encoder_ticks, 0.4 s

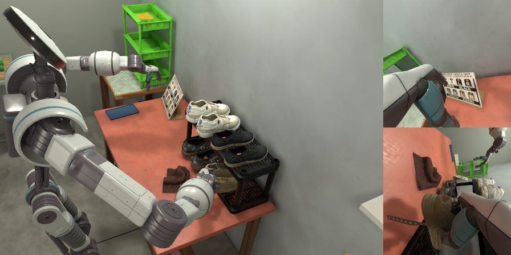R joints 70 58 -94 98 73 -8 -63, 709 -238 147, 72 -2 -70, 3 100 1, 44, tips 21 32 152, 30 98 155, 7 95 154. L joints 39 68 -35 102 30 -66 63, 699 559 307, 16 9 -98, -84 -50 -18, 98, tips 21 1 153, 30 -117 155, 6 -117 155. Torso joints 561. Base. Camera -20 -1189 1399, 40 69 -61, 88 -46 7
2846,2712,978,3158,2883,1954,1332,44,21,32,152,30,98,155,7,95,154,2496,2822,1654,3212,2392,1295,2765,98,21,1,153,30,-117,155,6,-117,155,561,0,0,2048

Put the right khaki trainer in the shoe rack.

2870,2703,943,3143,2855,1977,1362,29,20,62,142,30,88,154,7,73,146,2496,2822,1654,3212,2392,1295,2765,97,21,1,153,30,-116,155,6,-117,155,561,0,0,2048
